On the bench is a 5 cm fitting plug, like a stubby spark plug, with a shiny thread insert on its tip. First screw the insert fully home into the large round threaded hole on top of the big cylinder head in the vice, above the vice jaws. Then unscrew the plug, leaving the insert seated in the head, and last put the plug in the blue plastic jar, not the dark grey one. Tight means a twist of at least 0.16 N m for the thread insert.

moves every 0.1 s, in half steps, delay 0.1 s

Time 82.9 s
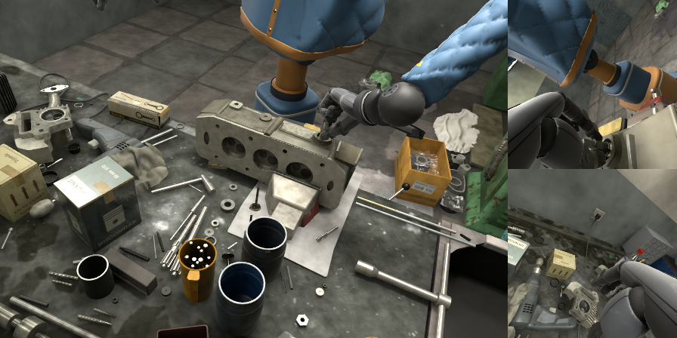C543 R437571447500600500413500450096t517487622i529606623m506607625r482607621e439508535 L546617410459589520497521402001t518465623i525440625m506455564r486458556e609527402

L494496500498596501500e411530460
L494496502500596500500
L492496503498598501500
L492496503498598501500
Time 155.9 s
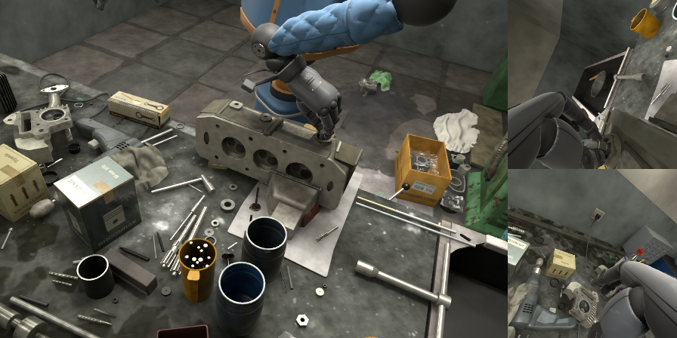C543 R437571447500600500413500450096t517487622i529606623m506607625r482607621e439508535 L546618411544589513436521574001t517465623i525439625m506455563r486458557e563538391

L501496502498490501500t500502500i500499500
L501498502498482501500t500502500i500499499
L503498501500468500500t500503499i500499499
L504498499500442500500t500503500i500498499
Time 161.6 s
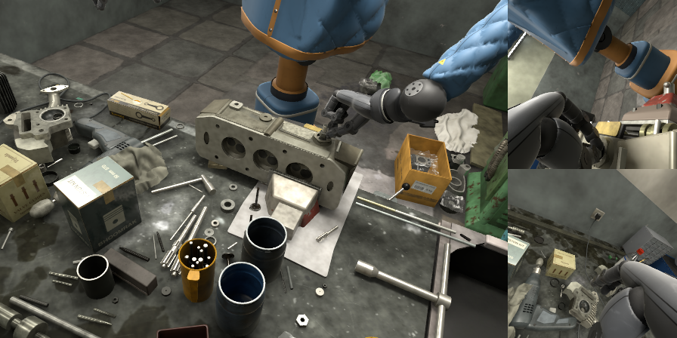C543 R438571447500600500413500450096t517487622i529606623m506607625r482607621e439507535 L549618410456590504534521408000t515459621i524453620m506455563r486458556e618523409

hold
hold
L498496507t507471486i498522486
Lt506481492i499513492m500501503r500500502
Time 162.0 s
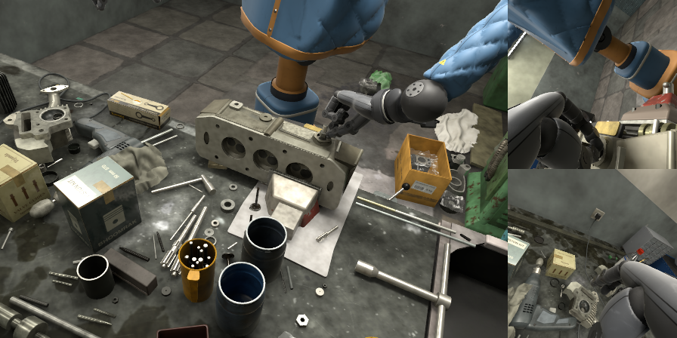C543 R438571447500600500413500450096t517487622i529606623m506607625r482607621e439507535 L550619409456590504534521408000t514457621i524454620m506455563r486458556e618522409

Lt505501500i501494502m500502507r500502506
Lt502516503i502479506m500499508r500501507
Lt502517502i502479505m500500509r500500507
Lt501514502r500501506
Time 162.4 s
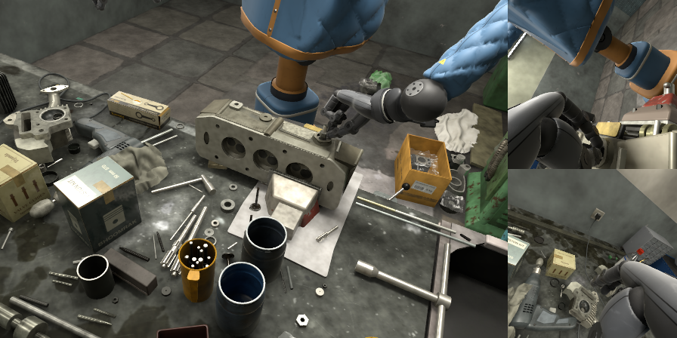C543 R437571447500600500413500450096t517487622i529606623m506607625r482607621e439507535 L550618410456590505534521408000t515464622i524446622m506456570r487459562e618522409

hold
Lt501502500r500501502
Lt501500500
Lt501499500i500501500
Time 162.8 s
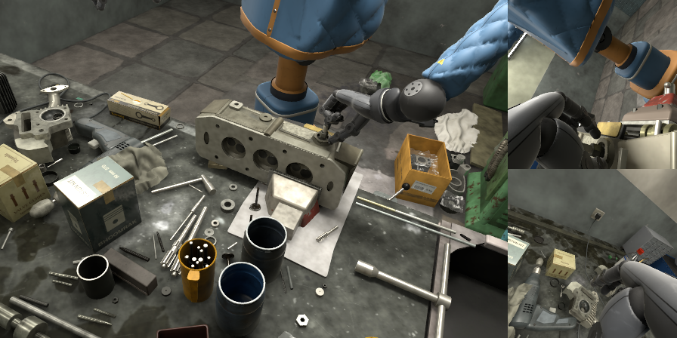C543 R437571447500600500413500450096t517487622i529606623m506607625r482607621e439507535 L549618410456590505533521408013t516474623i525433625m506456575r487460567e618523409

hold
L497496503498492501500
L491496505498482501500
L494496506498470501500
L496496508498460501500
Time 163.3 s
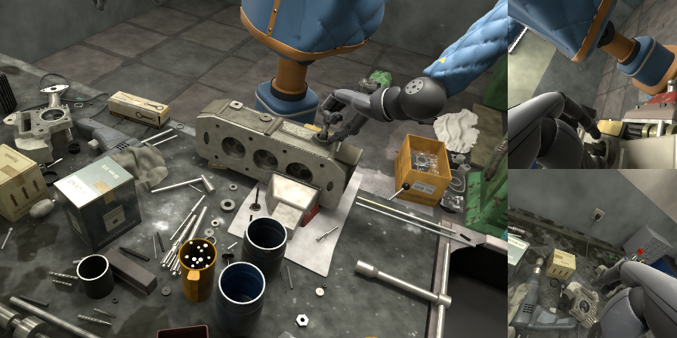C543 R437571447500600500413500450096t517487622i529606623m506607625r482607621e439507535 L548618410456590501540521410012t516473623i525434625m506456575r487460567e619522410

L498496507498452501500
L497496505499448503500
L497494505499450503500
L496494506498456501500
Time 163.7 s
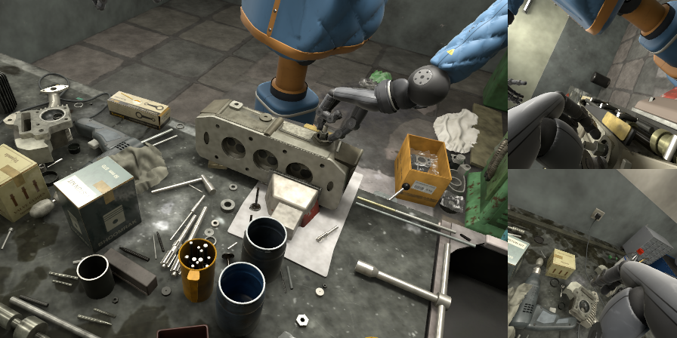C543 R437571447500600500413500450096t517487622i529606623m506607625r482607621e439507535 L547618410458589485568520430012t516473623i525434625m506456575r487460567e626520417

L497496505498468501500
L499498504500478500500
hold
L499496503
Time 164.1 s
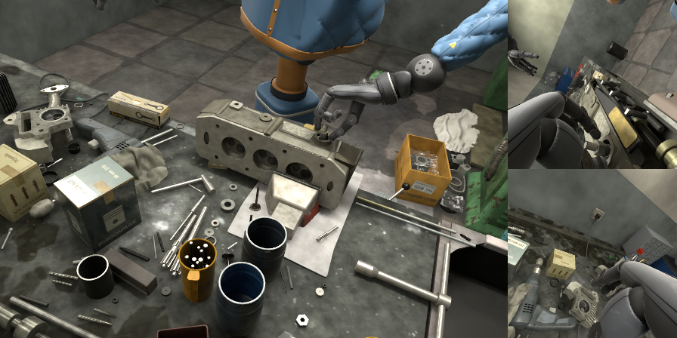C543 R437571447500600500413500450096t517487622i529606623m506607625r482607621e439507535 L547618410463589474584520450012t516473623i525434625m506456575r487460567e632522424

L501496502498500501500
hold
hold
L498498501t501498500i500503500
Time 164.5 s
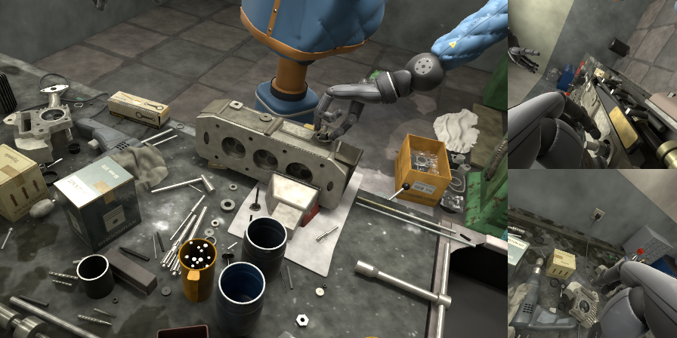C543 R437571447500600500413500450096t517487622i529606624m506607625r482607621e439507535 L547618410464589473585520451012t516473623i525434625m506456575r487460567e632522425

L497498499t500496500i499505500
L500498500500498500500t500496500
Lt500496500i500505500
Lt501500500i500501500
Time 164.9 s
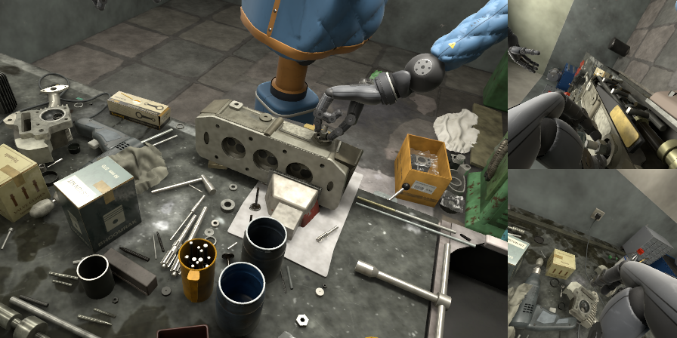C543 R437571447500600500413500450096t517487622i529606623m506607625r482607621e439507535 L547618410464589473585520451007t517471623i525438625m506456575r487460567e632522424

Lt501491498i499510497m500500499r500500499
L501498502500498500500t502478492i498521490m500500497r500500497
Lt504466485i497532482
Lt505464483i497534480m500500497r500500497
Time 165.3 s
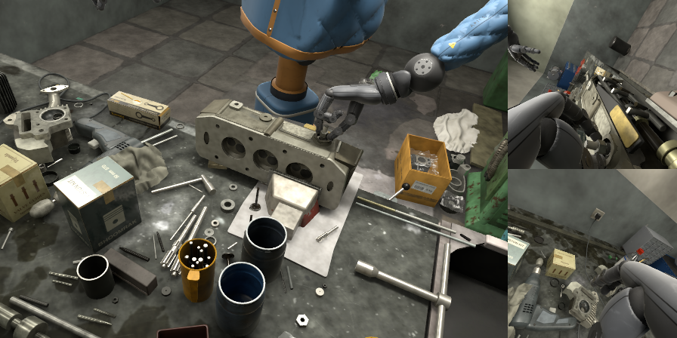C543 R437571447500600500413500450096t517487622i529606623m506607625r482607621e439507535 L547618410464589473586520453005t516470623i525440624m506456573r487460565e632523425

L499496503t506462482m500500497r500500497
Li497534481m500500497r500500497
Li497533481m500500497r500500497
Lt505471488i498526487
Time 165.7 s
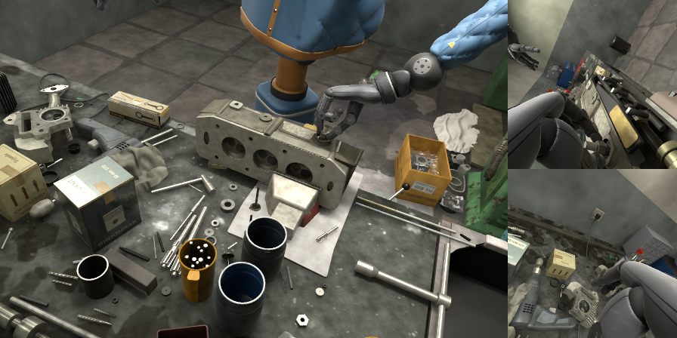C543 R437571447500600500413500450096t517487622i529606623m506607625r482607621e439507535 L547618410465589472586519453004t515469624i524442624m506456569r487460562e633523425

L503494501t502493498i499509496m500500501r500500501
L503492501t501504501i500499500
L503492501t500505501i500499500
L503492501
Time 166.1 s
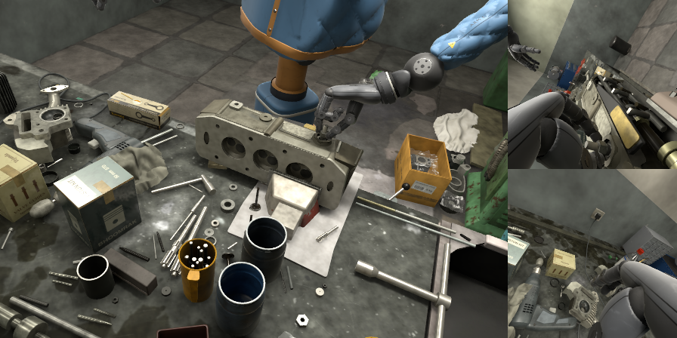C543 R437571447500600500413500450096t517487622i529606623m506607625r482607621e439507535 L546618410464589473586520453004t515468623i525440625m506456570r487460562e633523425

Lt500502500
hold
Li500502499
L501500504
hold
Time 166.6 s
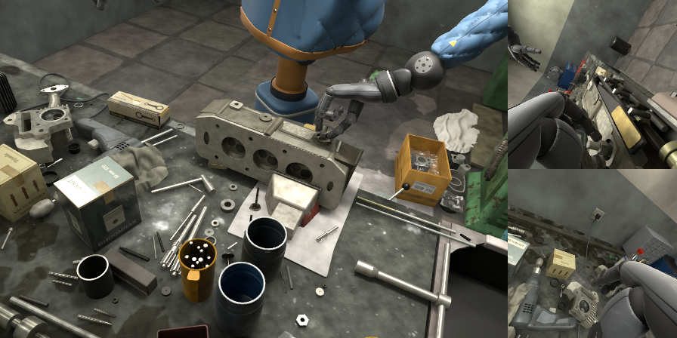C543 R437571447500600500413500450096t517487622i529606623m506607625r482607621e439507535 L547617410464589473586520452007t515471623i525439625m506456570r487460562e633522425

Li500503499
L501498502
hold
Lt501498500i500499500m500500505r500500505
Lt501495500i500498500
hold
Lt501496500i500498500
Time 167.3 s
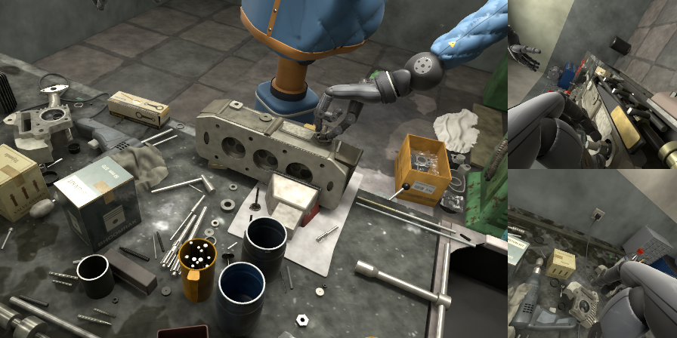C543 R437571447500600500413500450096t517487622i529606623m506607625r482607621e439507535 L547618410464589472586520453005t516469623i525438624m506456573r487460566e633522425

Lt501495499i500504499
Lt503482494i499517494m500500497r500500497
Lt503480492i499520492
Lt502485494i499514495m500500497
Lt503485495i499514495m500500497r500500497
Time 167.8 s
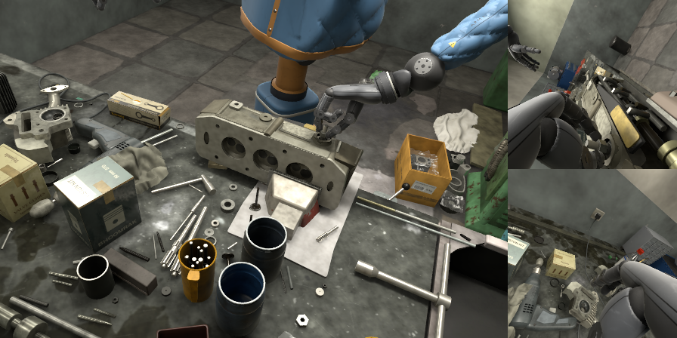C543 R437571447500600500413500450096t517487622i529606623m506607625r482607621e439507535 L547618410464589472586520453001t516465623i525440624m506456573r487460565e633522425

Lm500500497r500500497
Lm500500497
L501496502500504500500t503484495m500500497r500500497
L501496502500512500500
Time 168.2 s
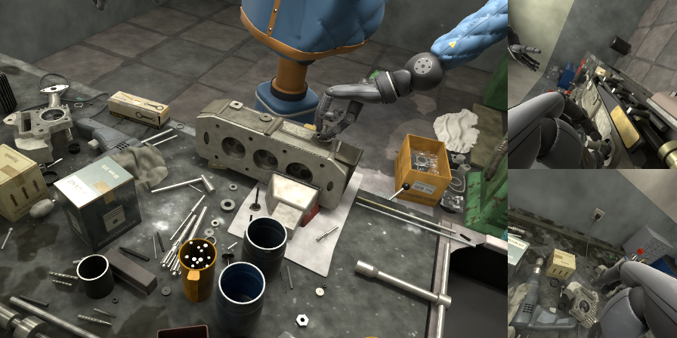C543 R437571447500600500413500450096t517487622i529606623m506607625r482607621e439507535 L547618410464589473586520452001t516465623i525440624m506456569r487460561e633522425

L501498502500522500500m500500497r500500497e485498480
L501498502500526500500
L501498502500526500500t503482494i499516494m500500497r500499498
L501498502500516500500t503479492i499520492
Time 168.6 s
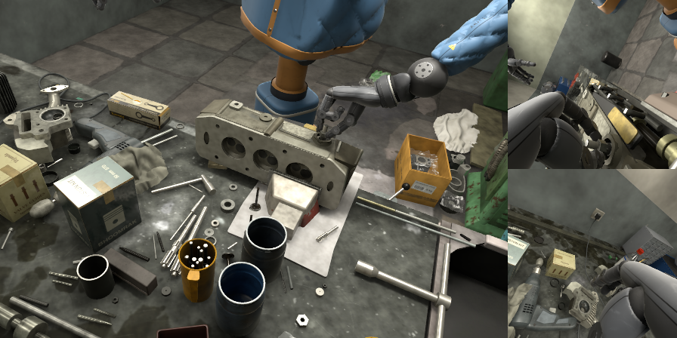C543 R437571447500600500413500450096t517487622i529606623m506607625r482607621e439507535 L547618410460589479577520439001t517465623i525439624m506456566r487460558e630521421

Lt503476490i498523489m500499498
Lt504472488i498527487r500499499
Lt504469485i498530484
L499496504500502500500t505466483i497533482r500499499
L499496504500508500500
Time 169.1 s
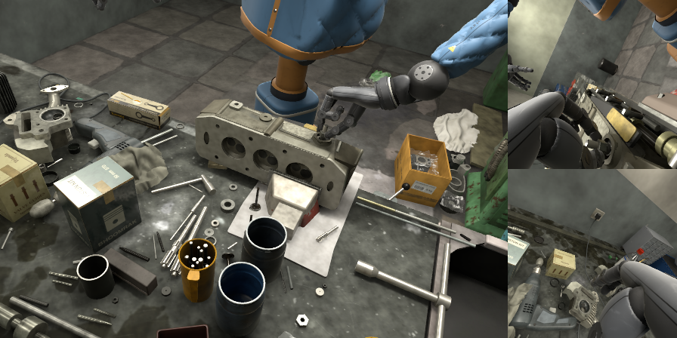C543 R438571447500600500413500450096t517487622i529606623m506607625r482607621e439507535 L547618410459589481574520436000t516464623i525440624m506455563r487458557e628521419

L499496503498514501500t505467483i497532481r500499500
L499498503498516501500
L499498503500516500500
L499496504500512500500
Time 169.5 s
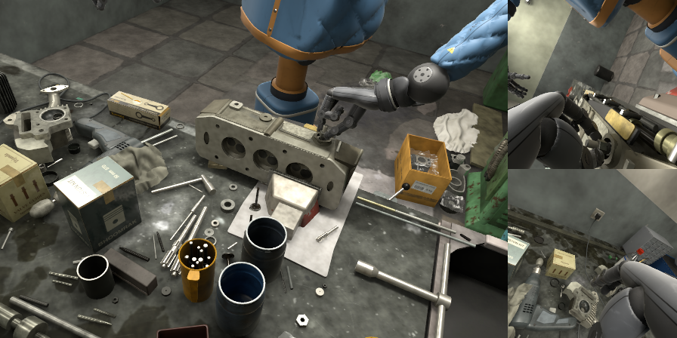C543 R438571447500600500413500450096t517487622i529606623m506607625r482607621e439507535 L547618409458589484568520429000t516464623i525440624m506455563r486457557e627521418

hold
hold
L499496503500514500500
L499496503500524500500
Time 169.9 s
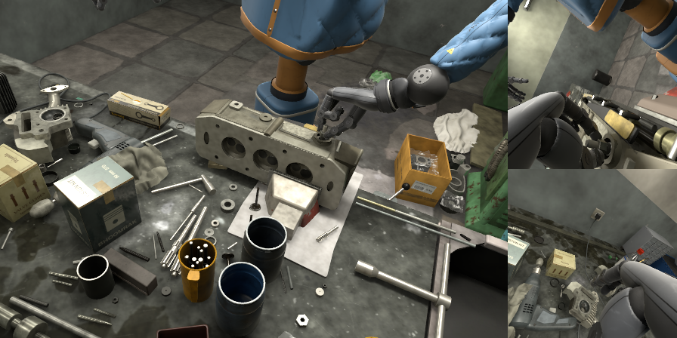C543 R438571447500600500413500450096t517487622i529606623m506607625r482607621e439507535 L547618409457589486565520427000t517464623i525439624m506455563r486457557e626520416

L499498503500518500500
hold
hold
L499496504498514501500
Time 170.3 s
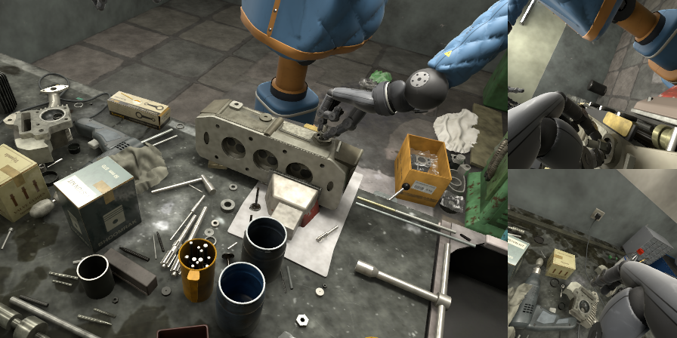C543 R437571447500600500413500450096t517487622i529606623m506607625r482607621e439507535 L546618409456589490558520421000t517464623i525439624m506455563r486457557e623521414

L499496503500524500500
hold
L499496504500506500500
hold
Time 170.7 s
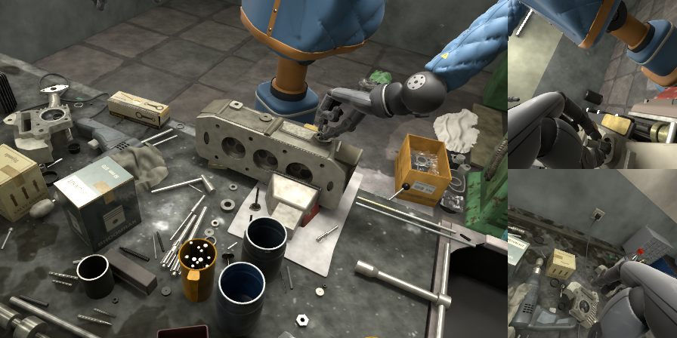C543 R437571447500600500413500450096t517487622i529606623m506607625r482607621e439507535 L546618409455589495550520416000t517464623i525439624m506455563r486457557e621521412

hold
L499498503500518500500
L499498503500536500500
L499498503500550500500
L498498501501560502500
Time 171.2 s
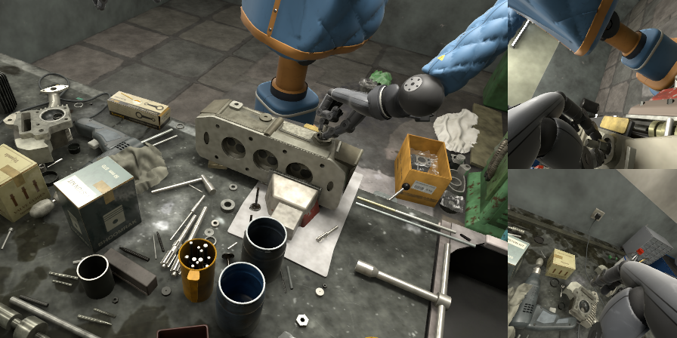C543 R438571447500600500413500450096t517487622i529606623m506607625r482607621e439507535 L546618409455589501539520410000t517464623i525439624m506455563r486457557e618522409

L496498501500568500500
L496498501498574501500
L496498501498576501500t504468484i497534480
L497498503500574500500
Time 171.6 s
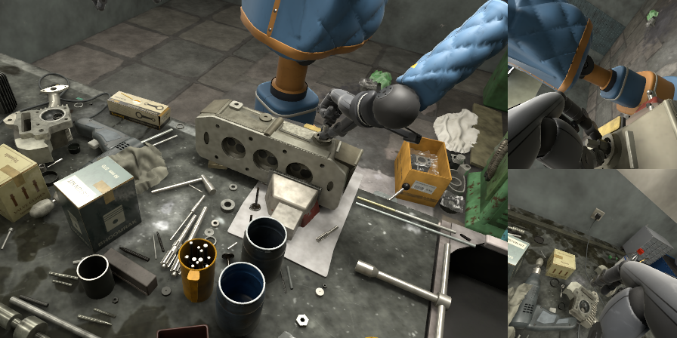C543 R438571447500600500413500450096t517487622i529606623m506607625r482607621e439507535 L546618409460589522491520402000t517464622i525439624m506455563r486457557e608527402

L497498503499574498500
L497498503499576498500
L497498503500576500500
L497498503500572500500e432516481
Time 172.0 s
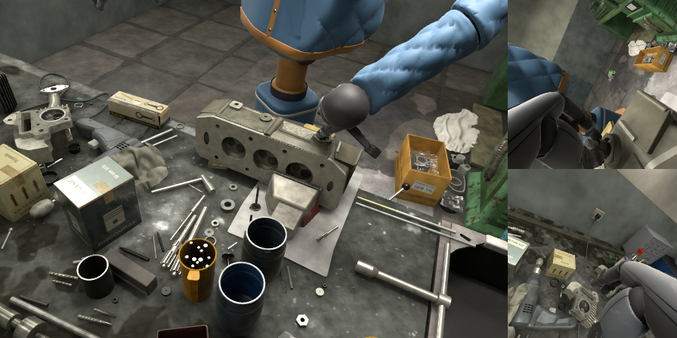C543 R437571447500600500413500450096t517487622i529606623m506607625r482607621e439507535 L546618410478589540441520422000t517464622i525439624m506455563r486457557e594533396

L497498503498562501500
L497498503498552501500
L499498504500538500500
L499498503500528500500
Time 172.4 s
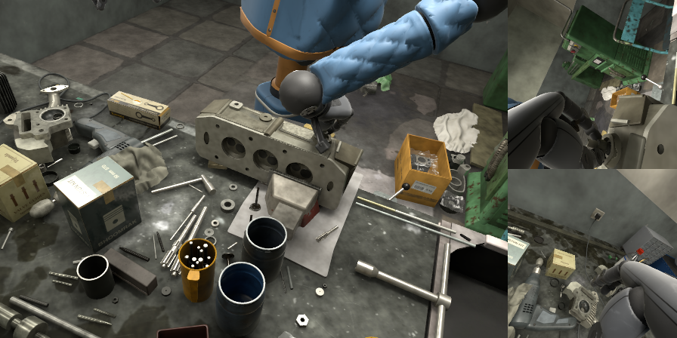C543 R437571447500600500413500450096t517487622i529606623m506607625r482607621e439507535 L546618410498589546412520457000t517464622i525439624m506455563r486457557e583536393

hold
hold
L501498502498512501500
L499498503500524500500
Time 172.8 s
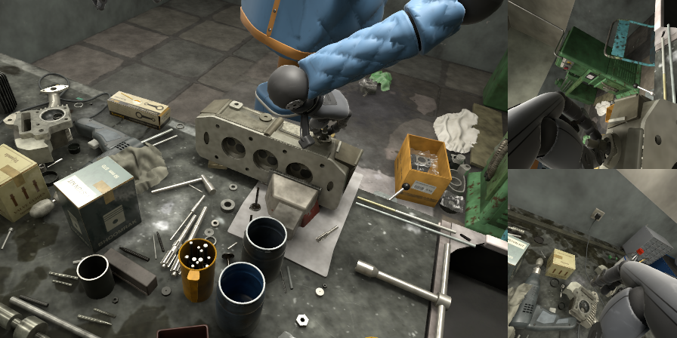C543 R437571447500600500413500450096t517487622i529606623m506607625r482607621e439507535 L546618410503589546408520467000t517464622i525439624m506455563r486457557e581537392

L499498504500526500500
L499498504500526500500
L499498504500526500500
L499498504500524500500t503469485
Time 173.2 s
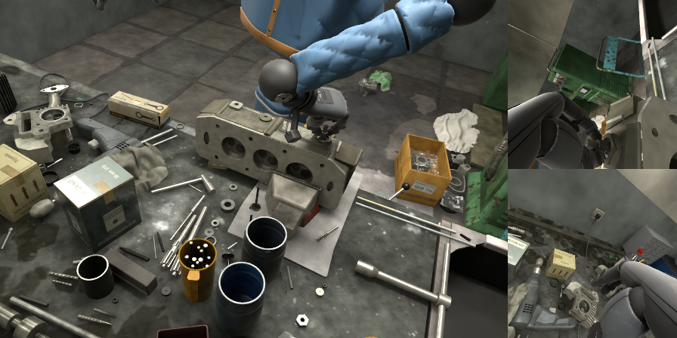C543 R437571447500600500413500450096t517487622i529606623m506607625r482607621e439507535 L546618410511589544403520483001t517464622i525439625m506455563r486457557e577537392

L497496499498516501500
Lt510480489i498528483
L491496492
hold
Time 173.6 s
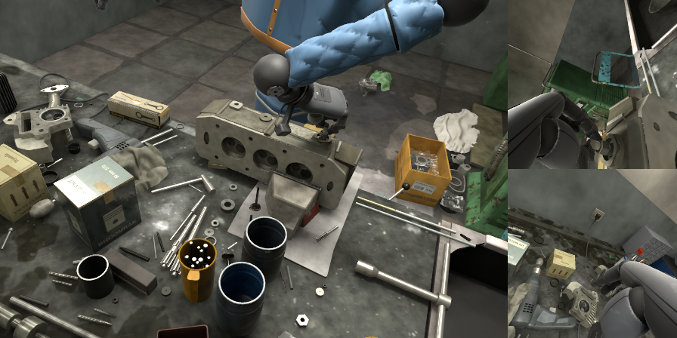C543 R438571447500600500413500450096t517487622i529606623m506607625r482607621e439507535 L547618412517588543402522495000t511452618i524444623m506455563r486457557e575538392

Lt509482490i498527484
Lt507490496i498520490m500500502r500501502
L493494492t504507502i500504498m500501507r500501505
L491490492t502519505i501493502r500502509
L492484494t502520505i501491502m500500506
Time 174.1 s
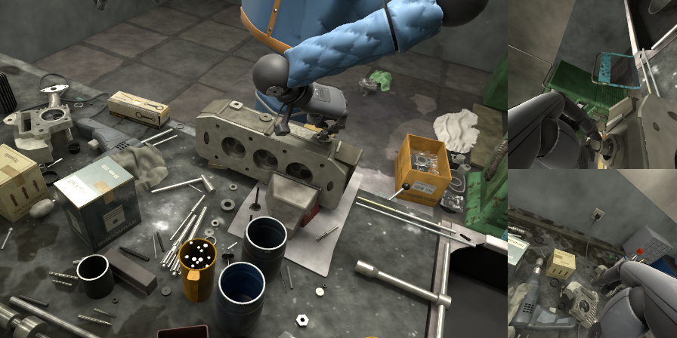C543 R438571447500600500413500450096t517487622i529606623m506607625r482607621e439507535 L547618412518589543402522495000t510455619i525442623m506456567r487458560e575538392

L497480497t505519505i501493502m500500506
L501478502t505509502r500501502
L502480506t504502501i500499500
R502496506 L502484506t502498500i500501500
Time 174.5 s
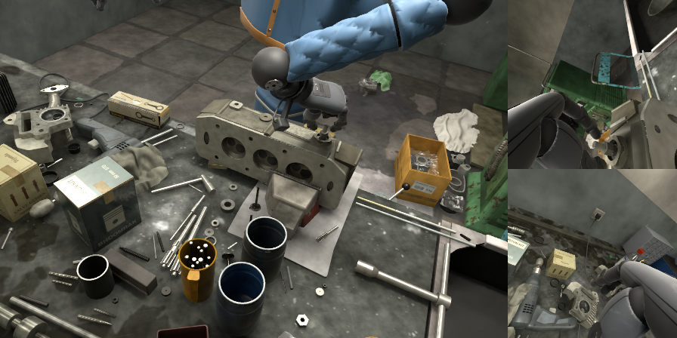C543 R437571447500600500413500450096t517487622i529606623m506607625r482607621e439507535 L545614410516589543402520495014t516475624i525433626m506456574r487460566e576537392

hold
Li500501500
hold
hold
L503496501500484500500t500497500i500503500
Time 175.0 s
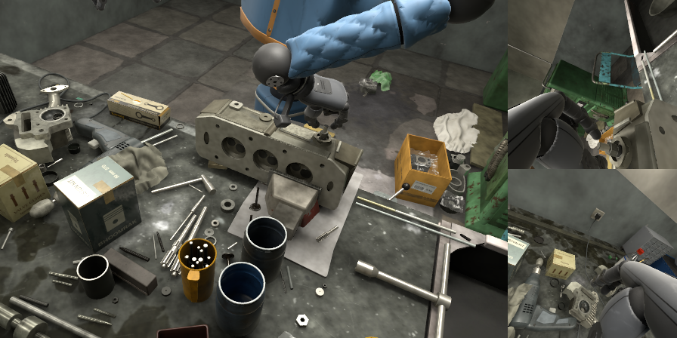C543 R437571447500600500413500450096t517487622i529606623m506607625r482607621e439507535 L545613410516589543402520495011t517473624i525435625m506456575r487460566e577536392

L504496501500468500500t500494499i499506499
L506498500498454501500t500498500i500502500
L506498500498442501500
L506498500500436500500
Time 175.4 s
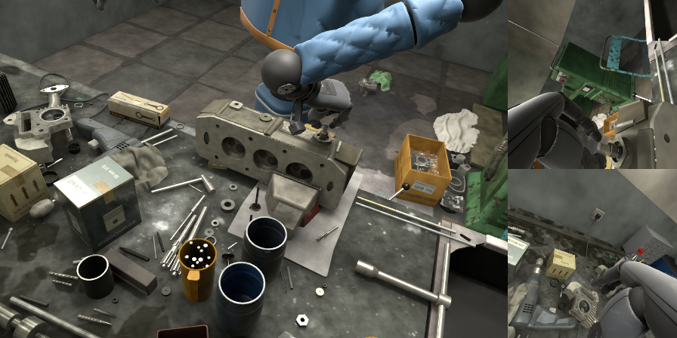C543 R437571447500600500413500450096t517487622i529606623m506607625r482607621e439507535 L546613410507589545406520474005t517469623i525439625m506456575r487460566e582535392

L504498501500436500500
L504498501501436502500
L505498503501436502500
L506500504500436500500
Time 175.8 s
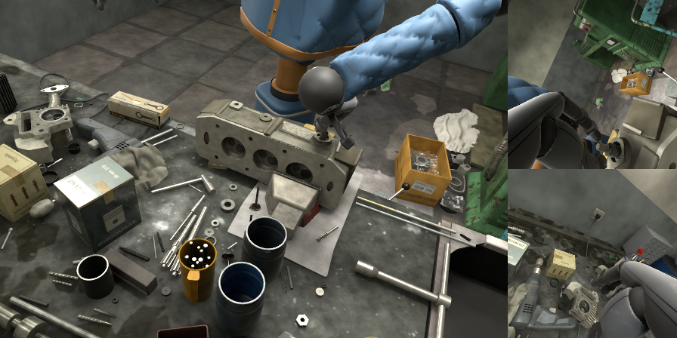C543 R437571447500600500413500450096t517487622i529606623m506607625r482607621e439507535 L546613410484589543430520432007t517470624i525437625m506456575r487460566e592533395

L506500506500436500500
L504498505500436500500
L504500505500438500500
L504504507500444500500
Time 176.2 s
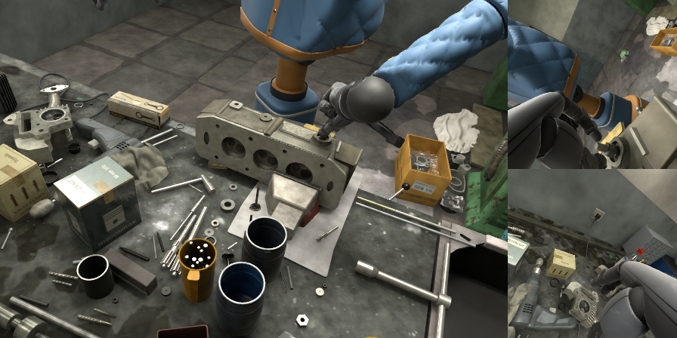C543 R437571447500600500413500450096t517487622i529606623m506607625r482607621e439507535 L546614410466589530472520406007t517470624i525437625m506456575r487460566e604528400

L502508506499452503500e537488521
L501512504499472503500e518498509
L501514504e497504497
L501508502500500500500e492504494
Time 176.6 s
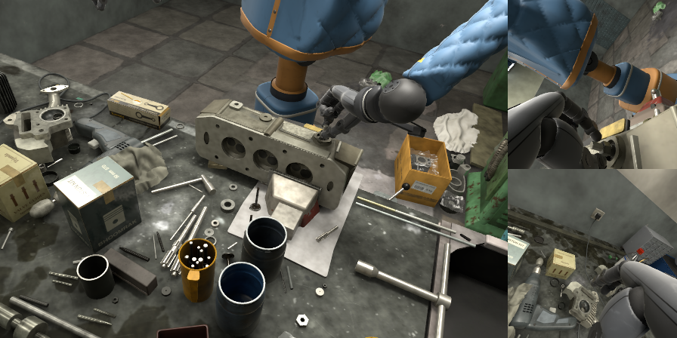C543 R437571447500600500413500450096t517487622i529606623m506607625r482607621e439507535 L546616410457589516505520402007t517470624i525437625m506456575r487460566e612525404

Le496504495
L501498504
Li500501499
Lt500497500i500505500
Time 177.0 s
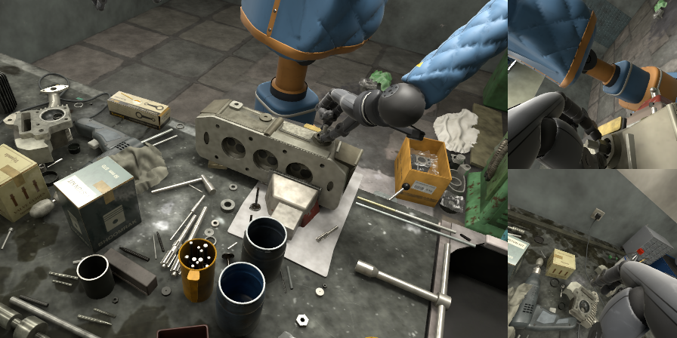C543 R437571447500600500413500450096t517487622i529606623m506607625r482607621e439507535 L546618410457589516505520402007t517470624i525437625m506456575r487460566e611526404

Lt500495500i499506500
L501496504500502500500t500494500i500501500
L501498504t500493499i500499499
L499500503t501492497i499511496
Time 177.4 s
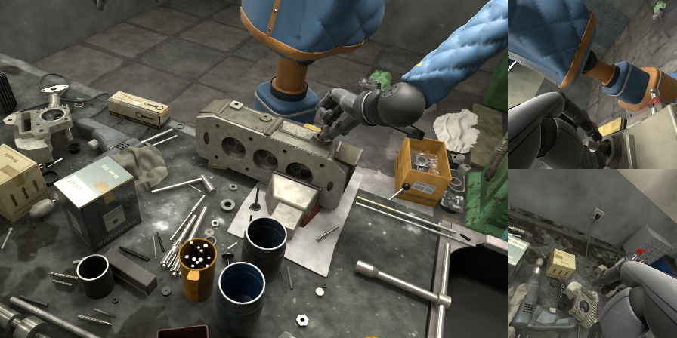C543 R437571447500600500413500450096t517487622i529606623m506607625r482607621e439507535 L546618410458589516505520402004t517467624i525438626m506456575r487460566e611526404

Lt503480492i498525490m500500497r500500498
L501498504t503479492i498528489r500500497
Lt502483494i498520492m500500497
Lt503481493i498521491m500500497r500500497
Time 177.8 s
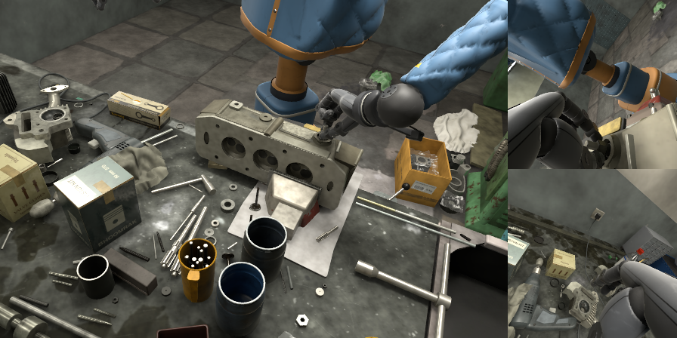C543 R437571447500600500413500450096t517487622i529606623m506607625r482607621e439507535 L546618410458589517504520402001t515466623i525441625m506456572r487460564e611526404

Lt505477491i498524489m500500497r500500497
Lt506473489i498528486m500500497
Lt506470487i498531484m500500497r500500497
Lt506467484i497534480m500500497
Lt507464482i497537478m500500497r500499497
Lm500500497
Lt508465482m500500497r500499498
Lm500499498r500499499
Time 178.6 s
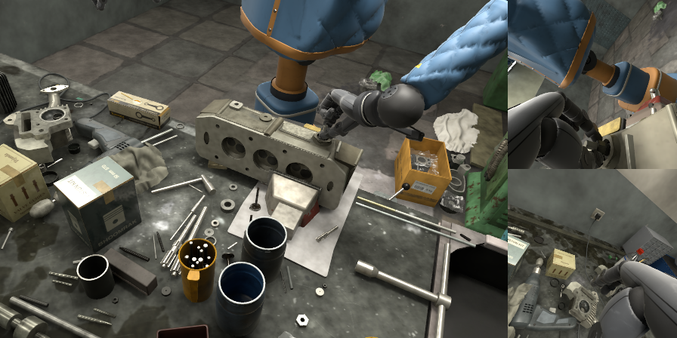C543 R437571447500600500413500450096t517487622i529606623m506607625r482607621e439507535 L546618410458589517505521402000t514465623i525441625m506456565r487459558e611526404

L499498503498502501500
L499498503498512501500
L498498501498522501500t509465482r500499499
L498498501500524500500
L499498503500524500500
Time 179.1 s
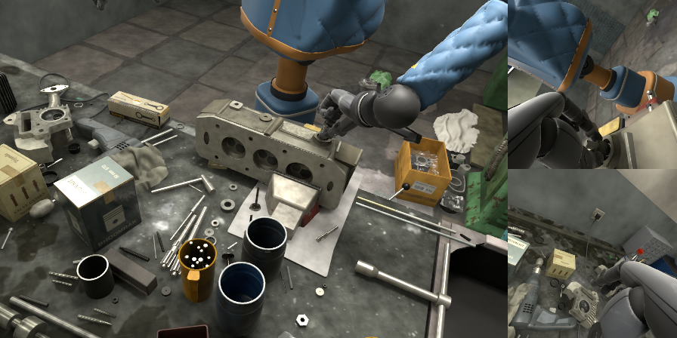C543 R437571447500600500413500450096t517487622i529606623m506607625r482607621e439507535 L546618410458589519499520402000t515465623i525441625m506455564r487458557e609527402

L501498502498516501500
hold
L501498504
hold
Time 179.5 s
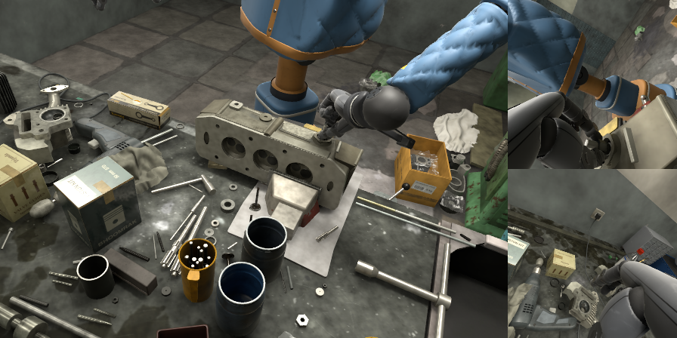C543 R437571447500600500413500450096t517487622i529606623m506607625r482607621e439507535 L546618410461589524486520403000t517464623i525440626m506455564r486457556e606528401

L501498504500504500500i497539476
L501498502500512500500
L501498502500520500500
L501498502500516500500
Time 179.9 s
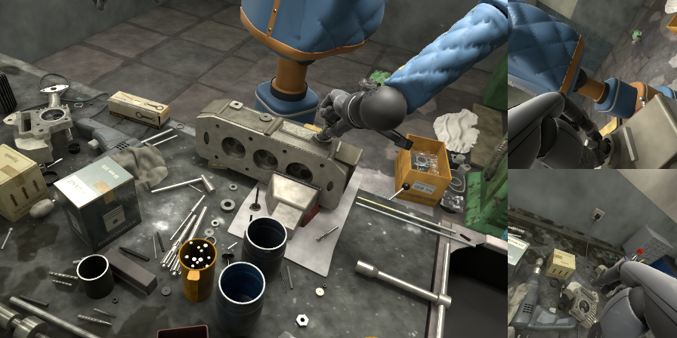C543 R437571447500600500413500450096t517487622i529606623m506607625r482607621e439507535 L546618410463589526481520404000t517464623i525440626m506455564r486457556e605528400

hold
L501498504t505466483i497539477
hold
L501498504500504500500
L501498504500510500500
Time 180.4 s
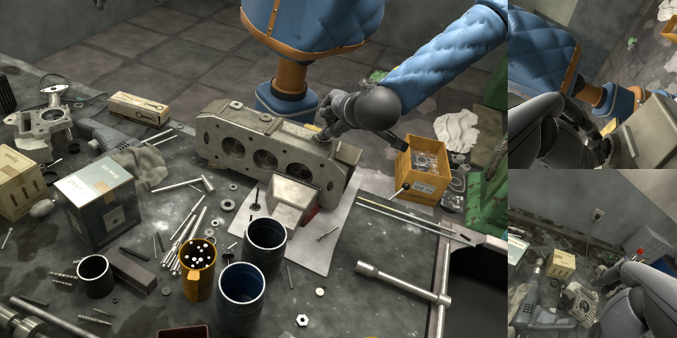C543 R437571447500600500413500450096t517487622i529606623m506607625r482607621e439507535 L546618410464589528476520405001t518465623i525440626m506455564r486457556e604529400

L501498504500516500500
hold
L501498504
hold
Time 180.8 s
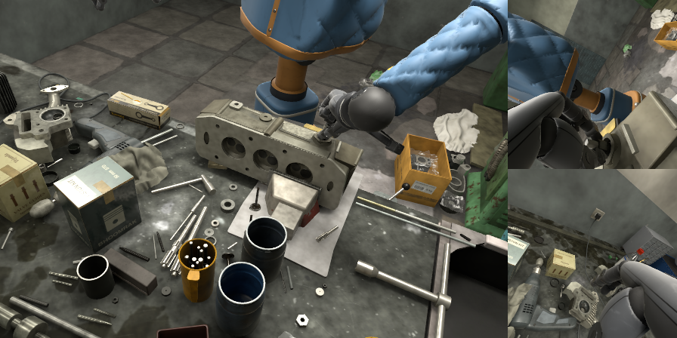C543 R437571447500600500413500450096t517487622i529606623m506607625r482607621e439507535 L546618410466589531470521407001t518465623i525440626m506455564r486457556e602530399

hold
L501500504497506499500
L501500504497510499500
L501498504500510500500
L501498504500510500500t503466483i497539476
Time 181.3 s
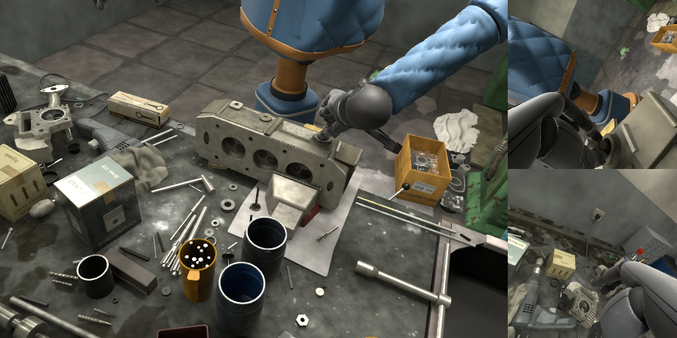C543 R437571447500600500413500450096t517487622i529606623m506607625r482607621e439507535 L546618410467589531467520408001t518465623i525440626m506455564r486457556e602530398

L501500504500508500500
hold
hold
L499498504500504500500
L499498504500508500500
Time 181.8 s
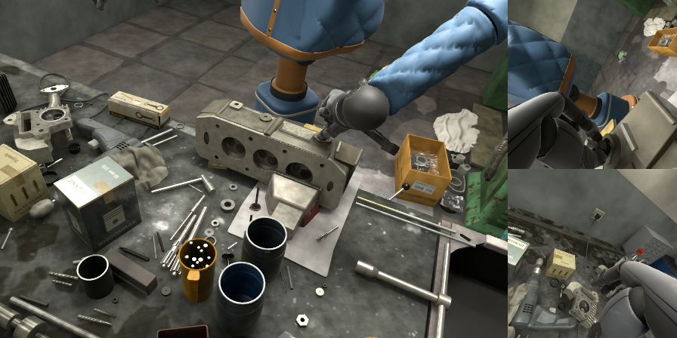C543 R437571447500600500413500450096t517487622i529606623m506607625r482607621e439507535 L546618410468589532464520409001t518465623i525440626m506455564r486457556e601531398

L499498504500510500500
L499498504500510500500
hold
hold
